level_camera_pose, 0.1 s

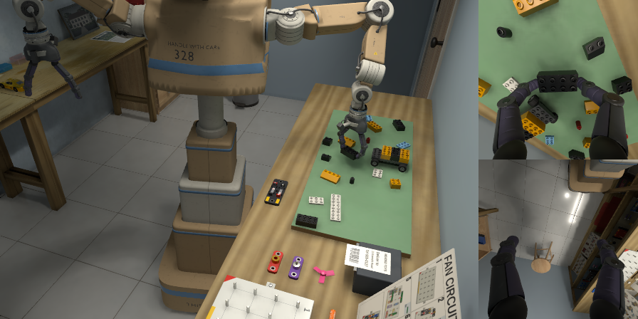R -524 488 1038, 0 100 0, 99 0 -12, 126, tips 0 -74 146, 0 74 147. L 410 813 1239, 0 100 0, -57 0 82, 57, tips 0 36 146, 0 -37 146. Base. Camera 892, 0 57 82, 100 0 0
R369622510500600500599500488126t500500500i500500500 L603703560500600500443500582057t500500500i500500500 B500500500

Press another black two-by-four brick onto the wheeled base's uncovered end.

L608698561500600500465500594042t500467489i500548481
